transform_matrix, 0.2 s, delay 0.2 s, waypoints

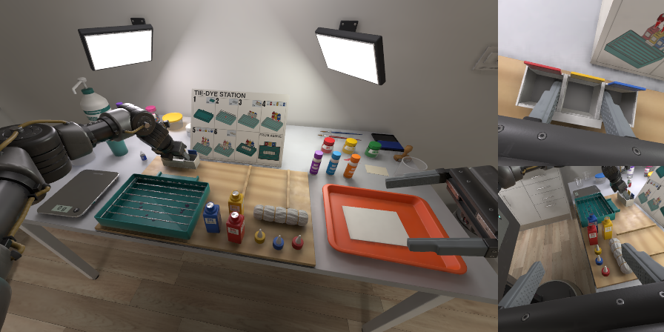R 355 -219 301, 13 90 -42, 99 -13 3, 110. L 752 371 49, 52 -3 -86, -5 -100 0, 54. Camera 134 9 559, 76 8 -65, 11 -99 0
right matrix: 0.024 0.991 0.132 0.355 0.422 -0.130 0.897 -0.219 0.906 0.034 -0.421 0.301; gripper: 0.110
left matrix: 0.855 -0.054 0.516 0.752 -0.046 -0.999 -0.029 0.371 0.517 0.001 -0.856 0.049; gripper: 0.054

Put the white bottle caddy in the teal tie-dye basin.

left matrix: 0.854 -0.054 0.518 0.733 -0.046 -0.999 -0.029 0.369 0.519 0.001 -0.855 0.079; gripper: 0.040
